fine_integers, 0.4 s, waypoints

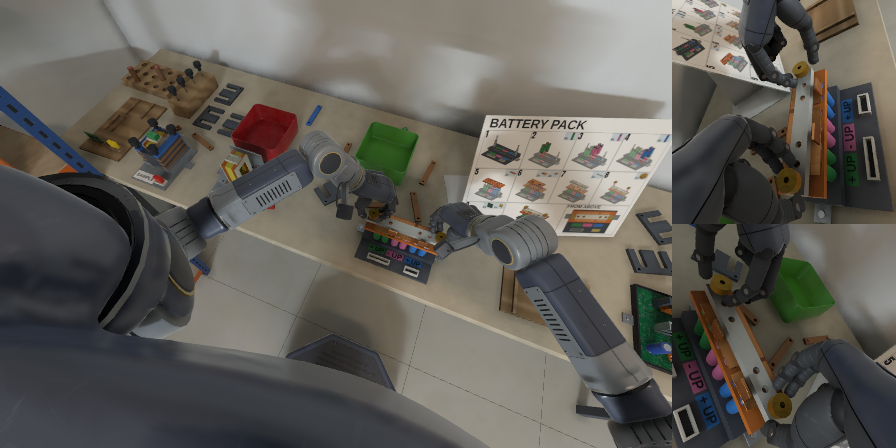R 449 -93 950, 0 -1 -100, 83 56 -1, 31, tips 14 24 125, 24 70 126, 6 69 125, -10 40 62, -21 39 57. L 453 70 949, 0 -1 -100, -48 88 0, 30, tips 15 -24 125, 24 -69 126, 6 -69 125, -10 -40 63, -22 -40 56. Base. Head 22 62. Camera 93 24 1557, 43 17 -88, 37 -93 0
44897,-9295,94990,14763,27693,-142,3078,1445,2367,12465,2375,6955,12590,599,6934,12519,-961,4035,6209,-2144,3904,5731,45254,7013,94877,7787,-30415,81,3015,1542,-2399,12488,2425,-6909,12573,576,-6918,12531,-969,-4005,6296,-2177,-3987,5554,0,0,0,3797,10823

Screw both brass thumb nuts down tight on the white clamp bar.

45002,-9330,94986,3286,31310,-127,2998,1429,2400,12471,2372,7002,12587,596,6923,12509,-962,4039,6394,-2123,3896,5814,45351,6965,94991,18641,-25231,49,3063,1554,-2417,12493,2478,-6922,12573,574,-6928,12528,-960,-3979,6577,-2178,-3988,5769,6,10,-3,3810,10821
